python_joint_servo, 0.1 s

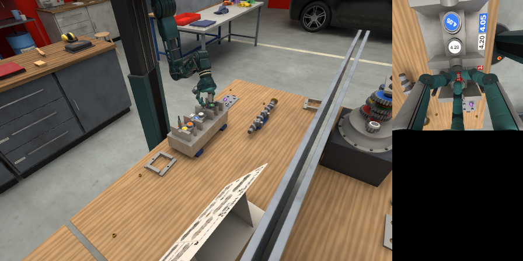R joints 34 5 126 -13 -93 -165, 357 -215 164, 0 0 -100, -59 81 0, 13, tips 0 -10 150, 14 8 151, -15 9 151. Torso joints 771. Base. Camera 619 -1139 799, -26 72 -65, 95 29 -6
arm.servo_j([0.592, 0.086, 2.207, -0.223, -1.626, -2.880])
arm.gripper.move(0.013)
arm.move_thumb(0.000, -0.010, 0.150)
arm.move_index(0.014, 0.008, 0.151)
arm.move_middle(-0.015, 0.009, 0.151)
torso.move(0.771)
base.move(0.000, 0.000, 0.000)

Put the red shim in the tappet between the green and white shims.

arm.servo_j([0.581, 0.074, 2.215, -0.240, -1.607, -2.865])
arm.gripper.move(0.000)
arm.move_thumb(0.000, -0.006, 0.148)
arm.move_index(0.004, 0.003, 0.146)
arm.move_middle(-0.006, 0.004, 0.146)
base.move(0.000, 0.000, 0.001)
